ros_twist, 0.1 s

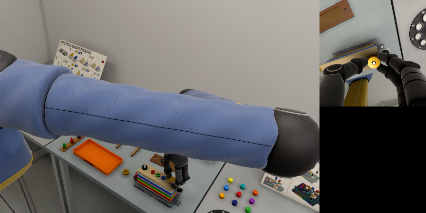R 524 -461 126, -1 -1 -100, -38 -92 2, 19, tips 0 -22 177, 15 20 178, -15 21 178. Base. Camera -131 -750 948, 72 41 -56, 54 -84 7

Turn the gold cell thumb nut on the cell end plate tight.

twist: {linear: {x: 0.004, y: -0.003, z: 0.002}, angular: {x: 0.00, y: 0.00, z: -1.84}}
gripper: {position: 0.004}
thumb: {thumb_x: 0.000, thumb_y: 0.018, thumb_z: -0.006}
index: {index_x: 0.000, index_y: 0.000, index_z: 0.000}
middle: {middle_x: 0.000, middle_y: -0.010, middle_z: -0.001}
cmd_vel: {linear: {x: 0.000, y: 0.000}, angular: {z: 0.00}}
